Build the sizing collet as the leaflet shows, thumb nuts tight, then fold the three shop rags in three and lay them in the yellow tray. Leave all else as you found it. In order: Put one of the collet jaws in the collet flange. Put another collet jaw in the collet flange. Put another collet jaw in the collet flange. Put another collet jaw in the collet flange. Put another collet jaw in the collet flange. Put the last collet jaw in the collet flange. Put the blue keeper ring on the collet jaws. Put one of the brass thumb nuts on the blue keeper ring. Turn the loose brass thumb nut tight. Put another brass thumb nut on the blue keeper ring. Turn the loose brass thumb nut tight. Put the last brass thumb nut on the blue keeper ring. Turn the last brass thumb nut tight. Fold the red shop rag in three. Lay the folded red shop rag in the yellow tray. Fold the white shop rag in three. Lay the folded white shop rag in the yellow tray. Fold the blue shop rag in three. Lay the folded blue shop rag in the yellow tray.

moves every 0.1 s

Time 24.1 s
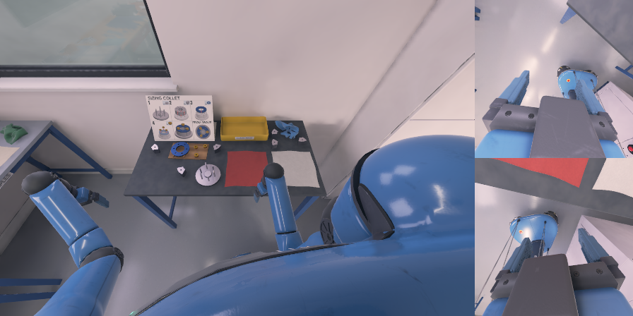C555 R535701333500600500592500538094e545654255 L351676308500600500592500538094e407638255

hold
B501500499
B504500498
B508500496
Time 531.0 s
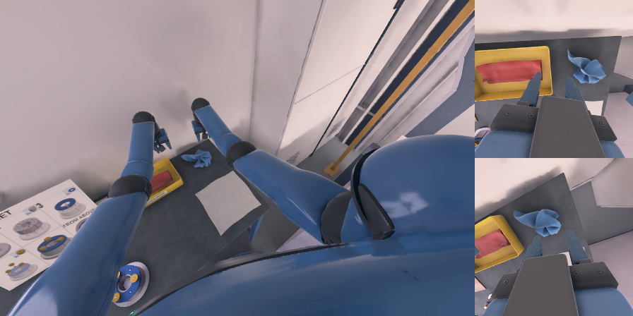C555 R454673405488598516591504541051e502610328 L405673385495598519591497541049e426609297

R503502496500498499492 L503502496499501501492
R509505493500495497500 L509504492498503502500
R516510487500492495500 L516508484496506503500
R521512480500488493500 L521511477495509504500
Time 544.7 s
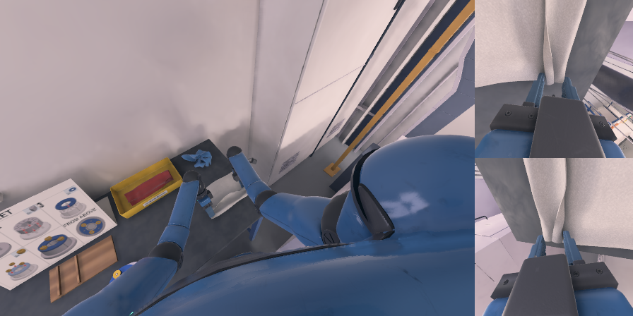C555 R512717352527590465445544571038e527644301 L465717317526590465555457428037e447645260

L502499498
R500499500
hold
hold
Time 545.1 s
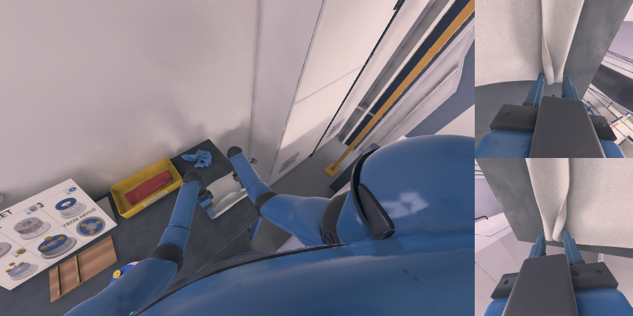C555 R512717351527590465445544571038e527644301 L466717317526590465555457428037e447646259

hold
L500499499
hold
R500500500500500500503 L500500500500500500503
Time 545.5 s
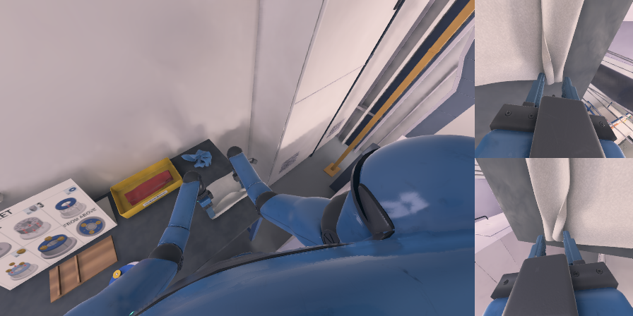C555 R512717351527590465445544571038e527644301 L466717317526590465555457428037e447646259

R500500500502500502500 L500500501502500501500
R500499501504500503500 L500499501504500503500
R499499501507500506500 L499499501507500505500
R498499503511500508500 L499500502510500508500
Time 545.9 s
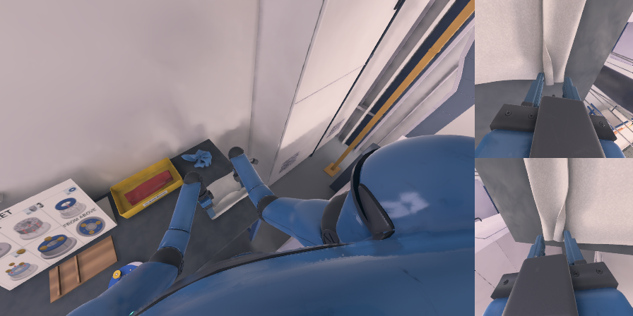C555 R512717351522593471443536574041e530646296 L466717317522593471556464426040e448647255

R498500502512500509500 L499499503512500509500
R498500503511500509500 L498499503512499508500
R498500503511500509500 L498500503512500508500
R497500504512500509500 L497501504511500509500
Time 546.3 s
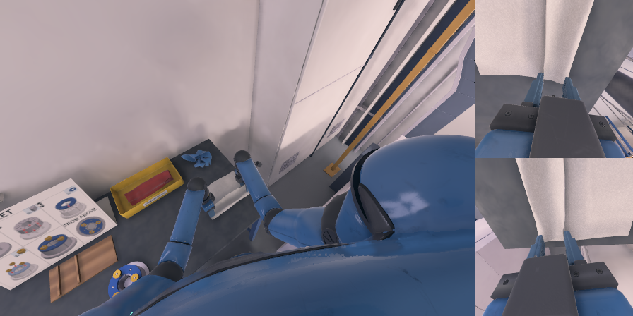C555 R511717353509599488440515578041e535651286 L465716319509599489560485421040e448650247

R495501506512500509500 L495501506511500509500
R494501508511500508500 L494501508511500508500
R493501509510500507500 L493502509510500507500
R492502510508500506500 L492502510508500506500
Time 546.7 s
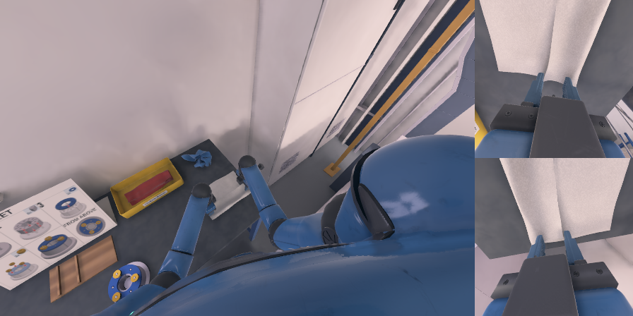C555 R508717356496600505439493579041e538653279 L462717322497600505561506421040e449652241

R492502510505500504500 L493502510505500504500
R492503510502500502500 L493502510503500502500
R492503510501500502500 L492502510
R492502510501500501500 L492502510501500501500
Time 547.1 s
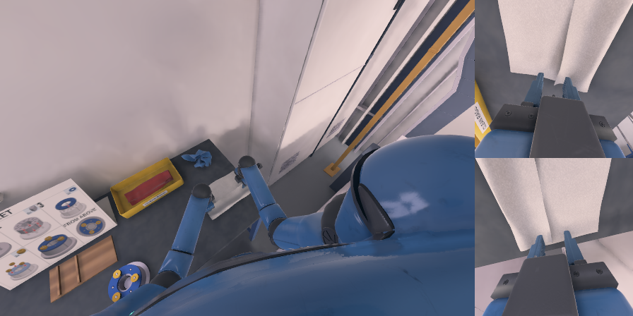C555 R505718361491599510440487579041e538652280 L459718326493599510560513421040e449652242

R493500510501500500500 L492501510
R493500509 L493501509
R493499509 L493500509499500499500
R493498509499500499500 L493498509
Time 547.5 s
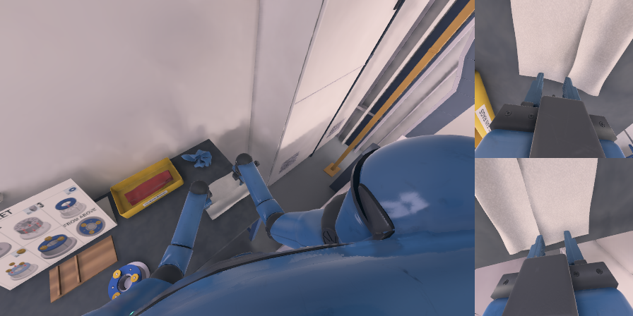C555 R502718365491599511440486579041e535651285 L455719331492599510560513421040e449651246

R493497509498500498500 L493497509498500499500
R493497509497500498500 L493497509497500498500
R493497509497500498500 L493496509497500498500
R494496508497500498500 L494496508497500498500
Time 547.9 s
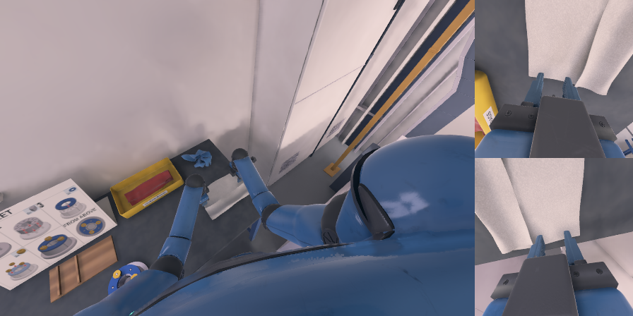C555 R499717369495600507439491579041e532648292 L452717335495600506561508421040e448649252

R494496508497500498500 L494496508497500497500
R494496508497500497500 L493496508497500497500
R494497509497500497500 L494498508497500498500
R494498509497500498500 L494498509497500498500
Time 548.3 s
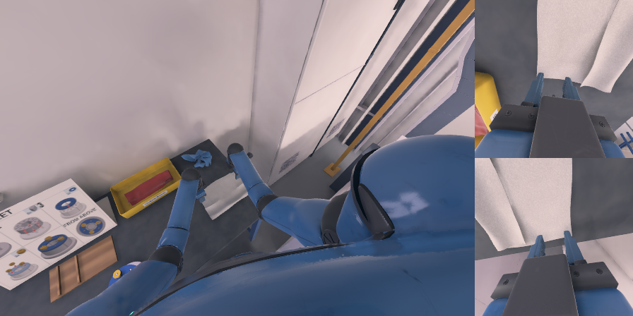C555 R496716373498600503439497579041e528645299 L450716338499600502561503421040e447646258

R494499509497500498500 L494499509497500498500
R495500509497500498500 L495500509497500498500
R496500507498500499500 L496500507
R498500504499500499500 L497500504499500499500
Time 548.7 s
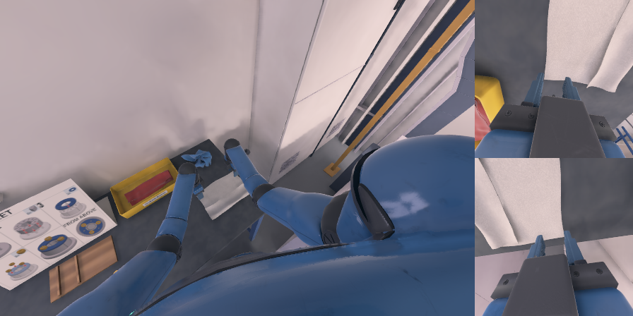C555 R494716377501600498439502579041e525640306 L447716342502600498561497421040e446643265

hold
R500499499
hold
hold
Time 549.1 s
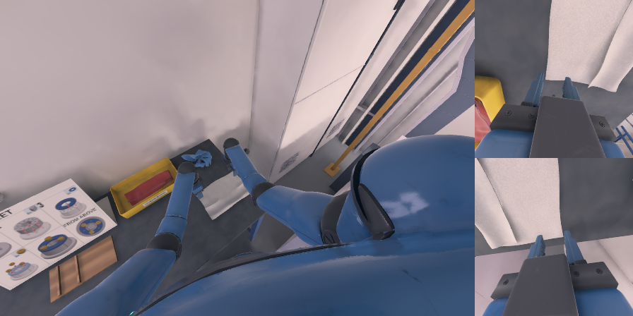C555 R493716377502600498439503579041e524639307 L447716343502600497561496421040e445642266

R500501500 L501501500
R500503500 L500503500
R500506501 L500505500
R500508501 L500507500
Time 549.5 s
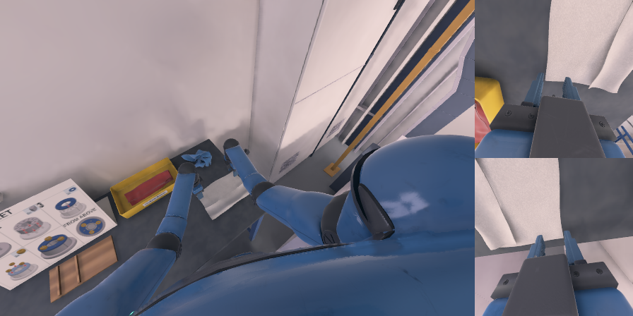C555 R493717377502600498439503579041e524639308 L447717343502600497561496421040e445642266

R500508500 L500508500501500501500
R500508500 L500508500
R500506500 L500507499
R500504500 L500503500
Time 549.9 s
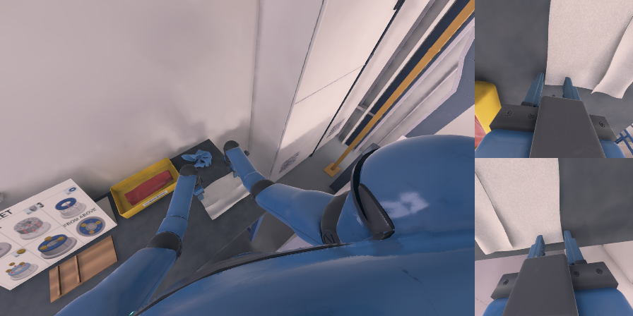C555 R493721378502600498439503579041e523638309 L447721343502600498561497421040e445642266

L500501500
hold
hold
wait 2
L500500500
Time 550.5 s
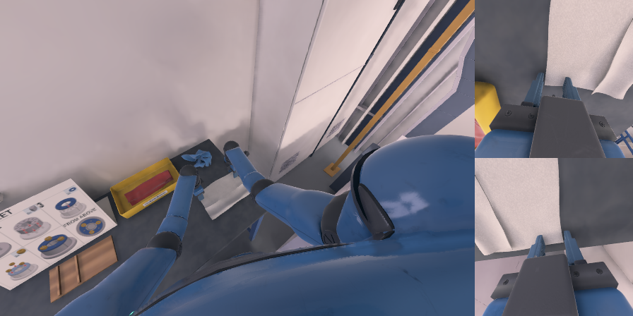C555 R493721378502600498439503579041e523638309 L447721343502600498561497421040e445642267

R500501499 L500501500
R500502499 L500503500
R500503500 L500504500
R500503500 L500504500
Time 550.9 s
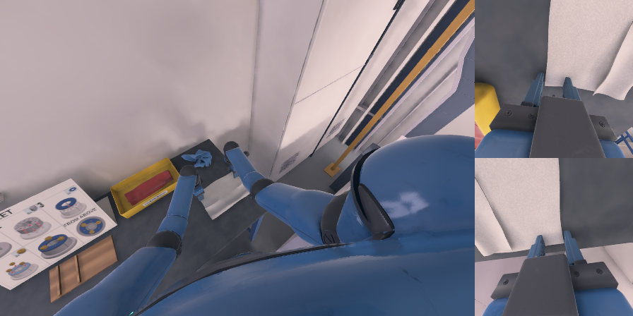C555 R493722378502600498439503579041e523638310 L447722343502600498561497421041e445641268

R500504500 L500505500
hold
L500504500
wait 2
R501504500500500500492 L501504499500500500492
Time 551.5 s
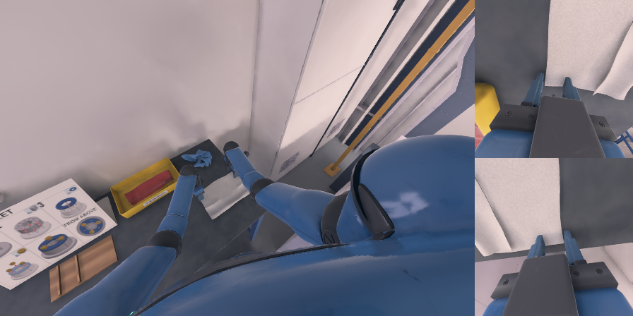C555 R493722378502600498439503579041e523637311 L447722343502600498561497421040e445641268

R502504498 L502504498
R502504497 L502504497
R502504497500500500492 L503504496
R503504497 L503504495
